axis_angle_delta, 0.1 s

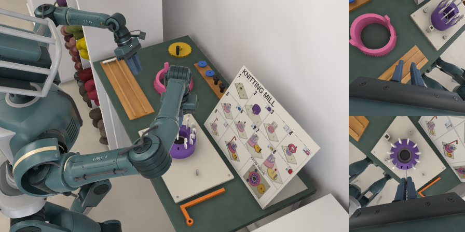R 470 -103 207, 0 1 -100, 90 -44 -1, 4. L 429 268 149, 22 -40 -89, -74 -66 11, 20. Base. Camera 184 -861 1143, 23 63 -74, 94 -34 0

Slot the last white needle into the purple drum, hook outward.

right position: 0.0 -0.3 -3.7; rotation: -0.53 -0.44 0.73 0.9; gripper: 0.0
left position: -1.3 5.4 -1.6; rotation: 0.37 0.34 0.87 12.8
base: 0.0 0.0 0.0
